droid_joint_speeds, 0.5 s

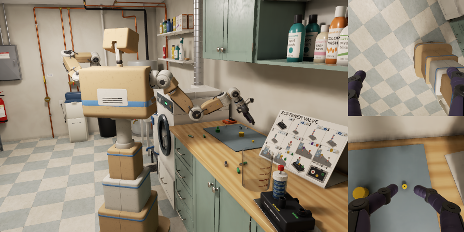R joints 15 33 69 87 2 -90 81, 203 -812 151, 20 -50 -84, -92 -38 0, 24, tips 0 -21 146, 0 20 147. L joints 132 48 -122 106 -84 26 -128, 365 367 276, 0 0 -100, 0 -100 0, 126, tips 0 75 146, 0 -74 147. Torso joints 618. Base. Camera -1503 -700 642, 94 22 -26, 23 -97 -2

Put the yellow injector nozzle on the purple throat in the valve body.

[0.01, -0.07, 0.05, -0.44, 0.01, 0.51, -0.06, 0.81, 0.000, 0.000, 0.000, 0.000, 0.000, 0.000, 0.00, 0.00, 0.00, 0.00, 0.00, 0.00, 0.00, 0.00, 0.000, 0.000, 0.000, 0.000, 0.000, 0.000, 0.000, 0.000, 0.000, 0.000]
